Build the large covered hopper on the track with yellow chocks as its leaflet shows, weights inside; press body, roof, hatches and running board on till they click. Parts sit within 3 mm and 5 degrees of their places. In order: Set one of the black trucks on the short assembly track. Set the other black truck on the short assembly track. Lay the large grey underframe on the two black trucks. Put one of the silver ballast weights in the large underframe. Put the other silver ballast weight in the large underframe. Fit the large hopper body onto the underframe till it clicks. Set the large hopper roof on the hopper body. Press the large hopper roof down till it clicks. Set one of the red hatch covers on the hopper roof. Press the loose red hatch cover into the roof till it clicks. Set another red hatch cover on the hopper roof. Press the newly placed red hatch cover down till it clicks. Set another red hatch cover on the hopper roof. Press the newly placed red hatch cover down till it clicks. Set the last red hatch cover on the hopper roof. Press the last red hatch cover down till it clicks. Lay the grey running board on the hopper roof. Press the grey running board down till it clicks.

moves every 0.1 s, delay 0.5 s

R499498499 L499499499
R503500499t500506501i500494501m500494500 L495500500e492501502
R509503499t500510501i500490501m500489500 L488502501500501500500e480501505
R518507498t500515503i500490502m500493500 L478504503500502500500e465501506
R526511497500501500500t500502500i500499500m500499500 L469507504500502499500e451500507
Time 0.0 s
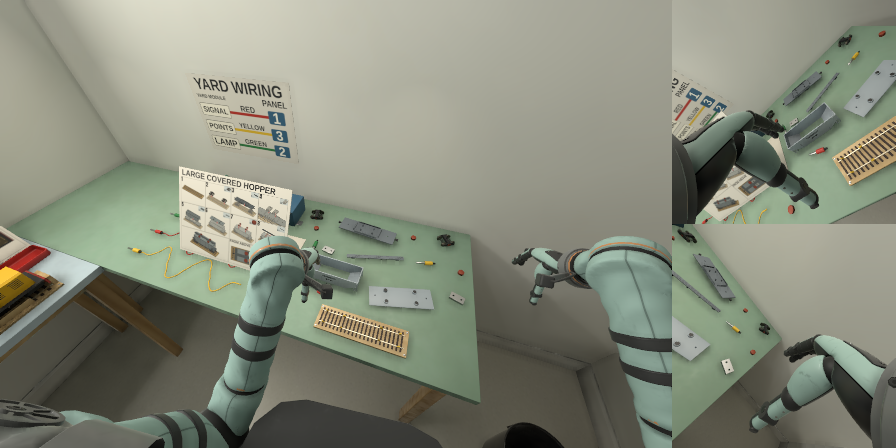C544 R601615328500600500518500598081t513490603i518589604m503590605e607609243 L484620331500600500482500402080t513510603i518411604m503411605e453626262

R535515497t500501500i500499500m500498500 L460510505500503499500e438496505
R541519496500502499500t501515500i500490500m500493500 L453512507500504500500e439492497
R545520496t500499499i500500499m500498500 L450512508500505500500
R547521496501502499500t500510500i500494500m500496500 L449512508500506500500
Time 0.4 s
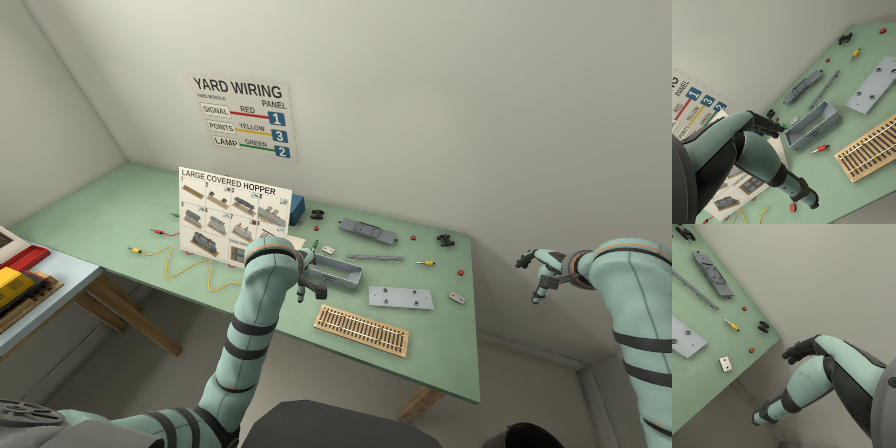C544 R604616328500600500518500598072t513497605i518581606m503582605e607609242 L481621331500600500481500402080t513510603i518411604m503411605e449626263

R548521496501502499500t500493499i500504499m500501500 L449513507500505500500
R548521496500502499500t500495499m500501500 L449513507500505500500
R548521497500502499500 L449513508501505500500
R547520497501502499500i500502500 L449513508501505500500e478489486
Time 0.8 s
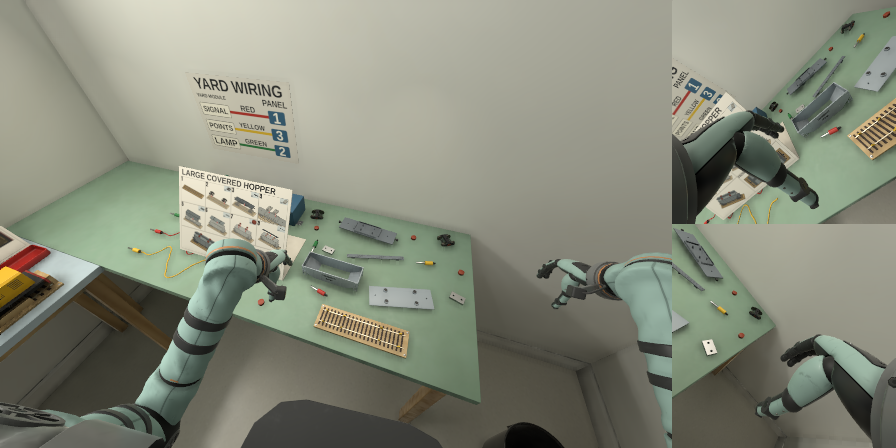C544 R621624327499600500520501598058t513506606i518575606m503578605e609608237 L463626334500600500475500403080t513510603i518411604m503411605e425625264

R545519497501502499500 L451513507500505500500e483491490
R542518496500502499500 L455511507500504500500e486491494
R537515497 L461510506500503500500e489492496
R530512498 L468508504501503500500e492494498
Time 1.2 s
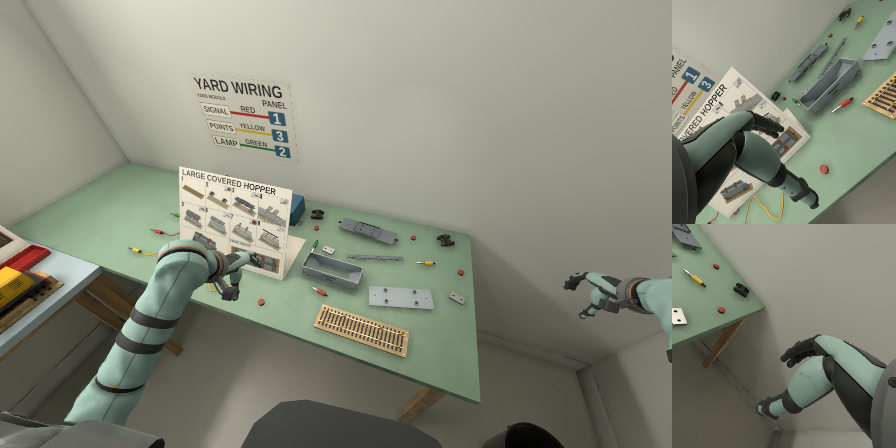C544 R642634326500600499523501597063t513502605i518577605m503578605e612606236 L440632338500600500467500406080t513510603i518411604m503410605e406619257

R522508498500501499500 L476505503e494496499
R515505498 L483503501500501501500e496498501
R508502499 L490501500
hold
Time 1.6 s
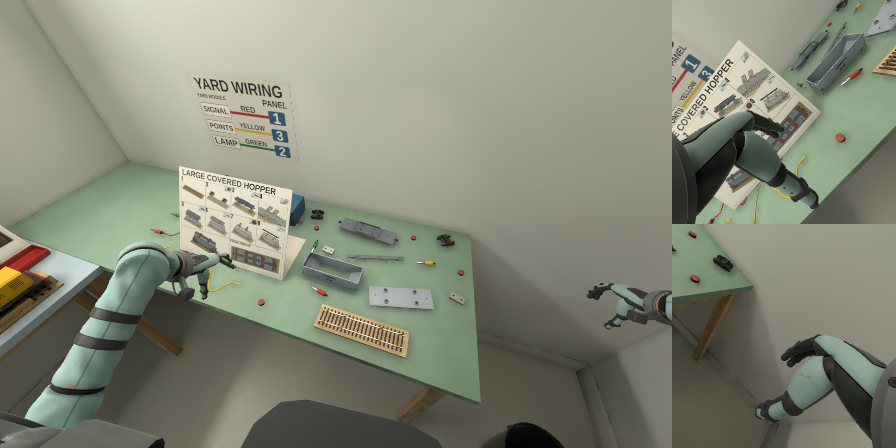C544 R662644325499600500525500597066t513500604i518579605m503579605e615602242 L420638341501600500461500408080t513510603i518411604m503410605e398614252

hold
hold
hold
hold
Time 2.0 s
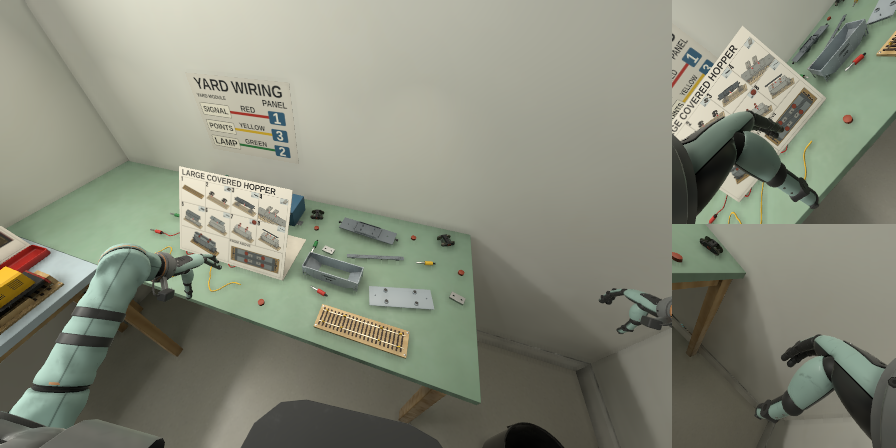C544 R671648324500600500526500597066t513500604i518579605m503579605e617596249 L410640342500600500458500409080t513510603i518411604m503410605e395612251

R499498499
R499497499 L499498499
hold
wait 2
B501501504
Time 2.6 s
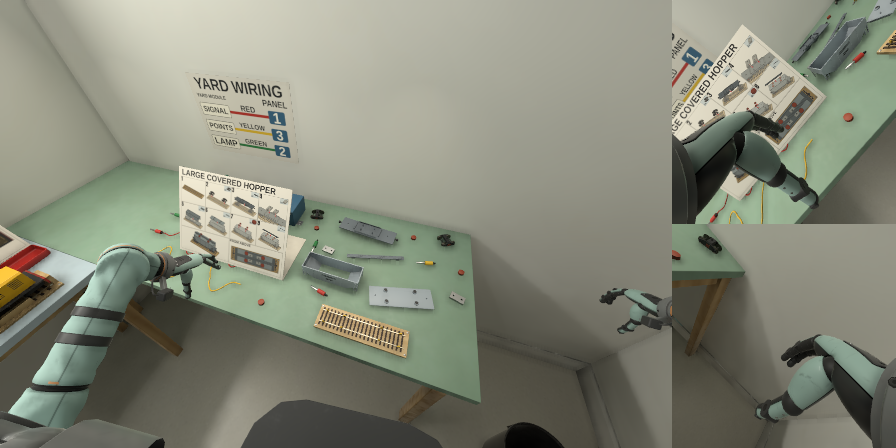C544 R671648324500600500526500597066t513500604i518579605m503579605e617596249 L410640343500600500458500409080t513510603i518411604m503410605e395612252

B503503516
B506505531
L498500500 B509508545
B511511556
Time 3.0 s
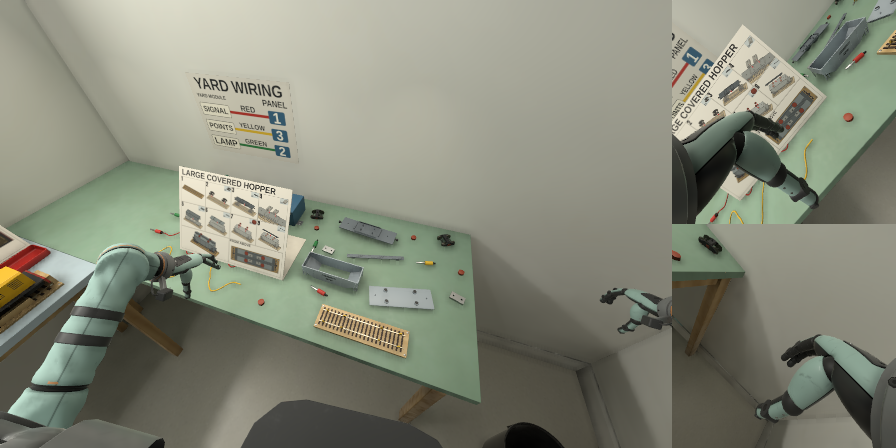C544 R671647324500600500526500597066t513500604i518579605m503579605e617596249 L410640343500600500458500409080t513510603i518411604m503410605e395612252

B512512564
B513513569
B513513570
B513512566
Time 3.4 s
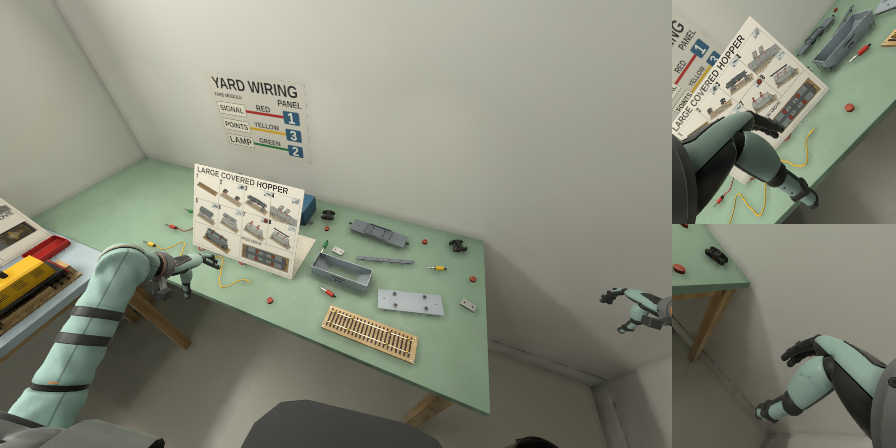C544 R671647325500600500526500597066t513500604i518579605m503579605e617596247 L410640343500600500458500409080t513510603i518411604m503410605e395612254

B512511560
R500498498 B509510551
B507507538
B505504523
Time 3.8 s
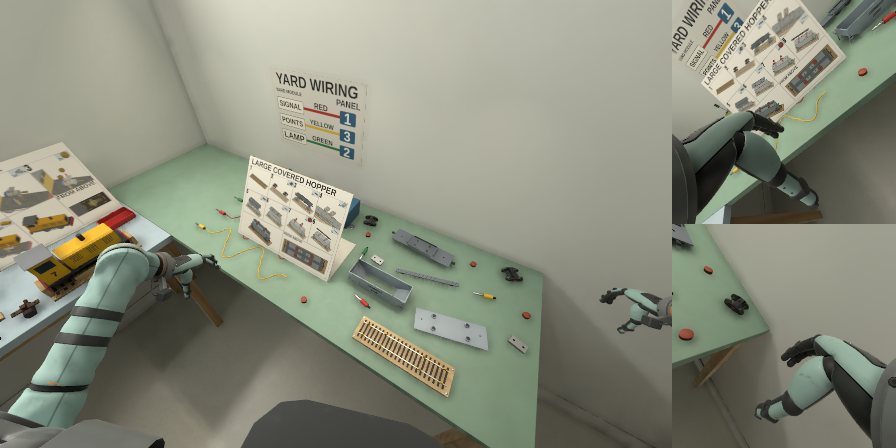C544 R671647324500600500526500597066t513500604i518579605m503579605e617596249 L410640342500600500458500409080t513510603i518411604m503410605e395612251

hold
hold
hold
hold
